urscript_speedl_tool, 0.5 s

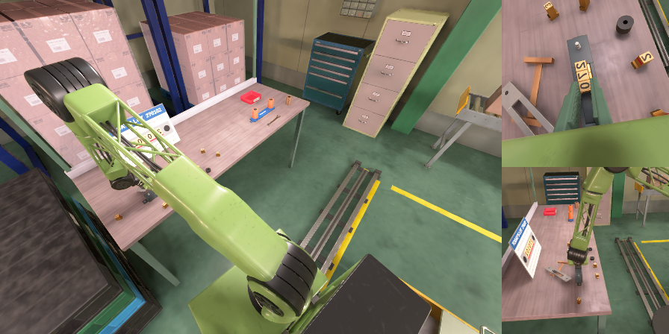R -472 847 673, 42 77 49, 76 0 -65, 18. Base. Camera 886, 0 73 68, 100 0 0

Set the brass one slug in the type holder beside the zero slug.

speedl(in_tool([0.003, 0.000, -0.004, 0.00, 0.00, 0.00]), a=5)
rq_move(184)
set_base([0.000, 0.000, 0.000])
